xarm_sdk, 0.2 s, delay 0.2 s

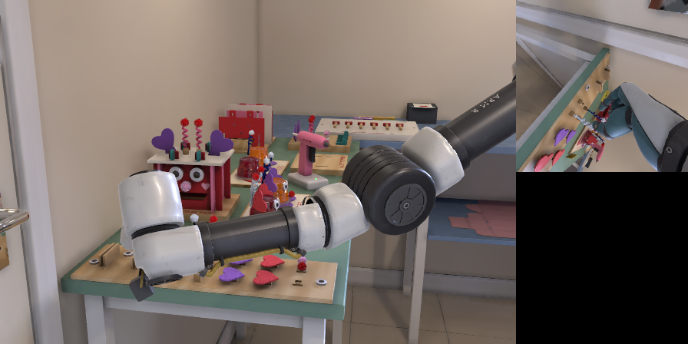R 495 -524 85, -76 -42 -50, 58 -79 -20, 12, tips 15 28 125, 15 66 126, 6 43 74, -10 40 66, -22 39 60. Base. Camera 769 266 434, -46 -85 -27, -88 48 0
arm.set_servo_cartesian([494.8, -523.8, 84.6, -158.2, 57.2, 54.6])
arm.set_gripper_position(105)
arm.move_thumb(15.0, 27.6, 124.7)
arm.move_index(15.2, 65.7, 125.7)
arm.move_middle(6.4, 43.3, 74.3)
arm.move_ring(-9.9, 40.1, 65.7)
arm.move_little(-21.8, 38.6, 59.7)
base.move(0.0, 0.0, 0.0)

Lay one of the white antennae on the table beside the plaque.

arm.set_servo_cartesian([487.9, -524.2, 80.3, -157.9, 56.7, 50.3])
arm.set_gripper_position(102)
arm.move_thumb(15.2, 28.4, 124.8)
arm.move_index(15.0, 65.8, 125.7)
arm.move_middle(6.3, 43.3, 74.1)
arm.move_ring(-9.9, 40.2, 65.5)
arm.move_little(-21.4, 39.0, 59.4)
base.move(0.0, 0.1, 0.0)
